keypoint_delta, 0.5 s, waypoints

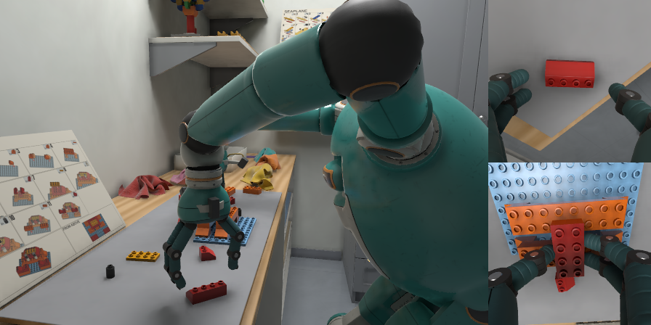R -70 259 892, -1 100 -2, -18 -2 -98, 26, tips 0 -22 145, 12 21 147, -12 21 146. L -61 276 563, 2 100 1, 86 -2 51, 85, tips 0 52 145, 12 -51 147, -12 -50 147. Base. Camera 338, 0 16 99, 100 -1 0

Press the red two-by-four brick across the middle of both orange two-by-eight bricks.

R501523506496500473501499506t500530486i500476491m500477491 L500500500503500502495500498t500500500i500500500m500500500
